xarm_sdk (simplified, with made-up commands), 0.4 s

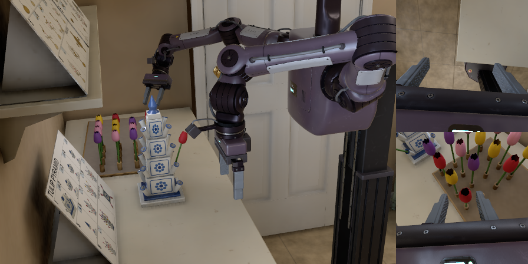R 531 -561 200, 40 61 -69, 82 -57 -2, 47. L 445 333 298, 0 0 -100, 0 -100 0, 110. Base. Camera 703 1285 852, -17 -90 -40, -98 21 -5
right.set_servo_cartesian([531.1, -561.3, 199.5, -177.9, -46.7, 54.1])
right.set_gripper_position(367)
left.set_servo_cartesian([445.0, 332.9, 298.2, -180.0, 0.1, 0.0])
left.set_gripper_position(850)
base.move(0.0, 0.0, 0.0)

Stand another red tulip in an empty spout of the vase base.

right.set_servo_cartesian([532.0, -567.8, 190.7, -179.4, -46.9, 55.3])
left.set_servo_cartesian([444.6, 333.2, 298.2, -180.0, 0.1, 0.0])
